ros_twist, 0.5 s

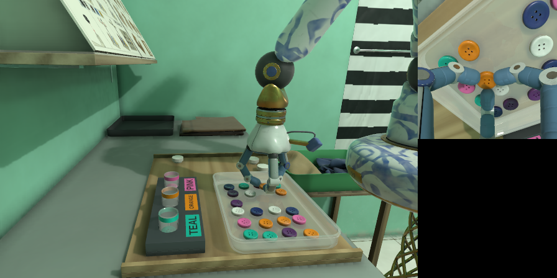R 442 73 828, 0 0 -100, 84 54 0, 19, tips 0 -18 132, 15 8 132, -15 9 132. Base. Camera 570 592 1092, 0 -96 -28, -100 0 2

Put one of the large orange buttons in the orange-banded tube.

twist: {linear: {x: 0.124, y: 0.048, z: 0.083}, angular: {x: 0.00, y: 0.00, z: 0.02}}
gripper: {position: 0.004}
thumb: {thumb_x: 0.000, thumb_y: 0.000, thumb_z: 0.000}
index: {index_x: 0.000, index_y: 0.000, index_z: 0.000}
middle: {middle_x: 0.000, middle_y: 0.000, middle_z: 0.000}
cmd_vel: {linear: {x: 0.000, y: 0.000}, angular: {z: 0.000}}
